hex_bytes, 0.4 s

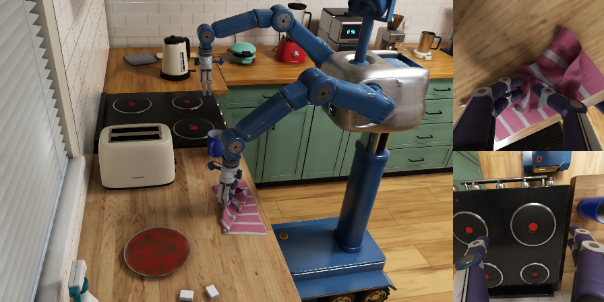R -62 728 1641, 0 100 0, 19 0 -98, 126, tips 0 -75 146, 12 74 147, -12 74 147. L 50 906 1092, 0 100 -1, 46 0 89, 14, tips 0 15 143, 12 -16 145, -12 -16 145. Camera 931, 3 54 84, 100 -5 0

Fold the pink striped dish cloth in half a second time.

8008008008008008000008008008008008008008008008007F8808809800800800D2E8008848338007A0821800793821
